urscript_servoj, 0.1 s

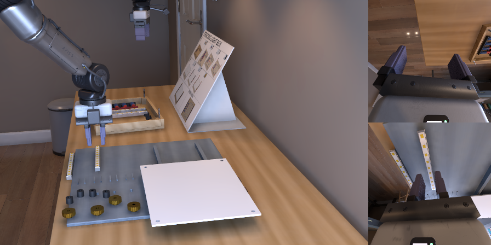R joints 19 71 -81 111 39 -48 -46, 228 -396 68, 0 0 -100, 97 26 0, 25. L joints 71 91 -121 135 51 -57 56, 223 405 230, 0 0 -100, 0 -100 0, 94. Torso joints 640. Base. Camera 595 -1625 521, -10 95 -31, 100 9 -3
servoj([0.3396, 1.2400, -1.4207, 1.9333, 0.6743, -0.8378, -0.8039]) # right
rq_move(188) # right
servoj([1.2447, 1.5841, -2.1065, 2.3529, 0.8845, -1.0020, 0.9817]) # left
rq_move(0) # left
set_torso([0.640])
set_base([0.000, 0.000, 0.0000])

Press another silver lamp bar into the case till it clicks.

servoj([0.3327, 1.2193, -1.4231, 1.9021, 0.6679, -0.8252, -0.8060]) # right
servoj([1.2449, 1.5850, -2.1063, 2.3529, 0.8851, -1.0021, 0.9805]) # left
set_base([0.000, 0.000, 0.0001])
